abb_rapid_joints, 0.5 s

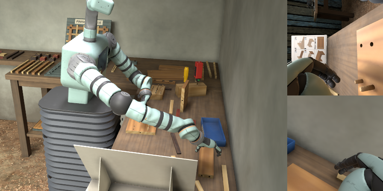R joints 68 58 -77 58 120 -30 17, 661 -312 65, 2 42 -91, 100 -4 0, 81, tips 13 -7 104, 18 87 105, 3 87 105. L joints 36 26 -52 119 61 -64 -35, 365 -69 81, 54 -31 -78, 41 91 -8, 30, tips 13 -20 105, 17 -62 105, 3 -63 105. Torso joints 238. Base. Camera 549 -1581 893, -13 90 -41, 99 15 2
T_ROB_R: MoveAbsJ [67.7,57.7,-77.3,58.3,120.1,-29.9,17.2], vmax, fine, tool0;
T_ROB_R: g_MoveTo 80.6;
T_ROB_R: Set_thumb [12.6,-7.4,104.2];
T_ROB_R: Set_index [17.7,86.8,105.1];
T_ROB_R: Set_middle [3.4,86.5,105.4];
T_ROB_L: MoveAbsJ [35.9,26.3,-52.2,119.3,60.8,-63.9,-35.3], vmax, fine, tool0;
T_ROB_L: g_MoveTo 30.1;
T_ROB_L: Set_thumb [12.7,-20.0,104.6];
T_ROB_L: Set_index [17.5,-62.5,105.2];
T_ROB_L: Set_middle [3.5,-62.8,105.1];
Set_torso [238.5];
Set_base [0.0,0.0,0.0];

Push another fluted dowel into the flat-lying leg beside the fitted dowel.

T_ROB_R: MoveAbsJ [67.7,57.8,-77.3,58.4,120.1,-29.9,17.2], vmax, fine, tool0;
T_ROB_R: Set_thumb [12.7,-7.5,104.1];
T_ROB_R: Set_index [17.7,86.9,105.1];
T_ROB_R: Set_middle [3.4,85.8,104.8];
T_ROB_L: MoveAbsJ [45.6,24.3,-51.9,113.2,77.5,-75.8,-15.3], vmax, fine, tool0;
T_ROB_L: g_MoveTo 18.3;
T_ROB_L: Set_thumb [12.7,-25.9,103.6];
T_ROB_L: Set_index [17.5,-53.5,105.3];
T_ROB_L: Set_middle [3.5,-55.3,105.2];
Set_base [0.0,-0.1,0.0];
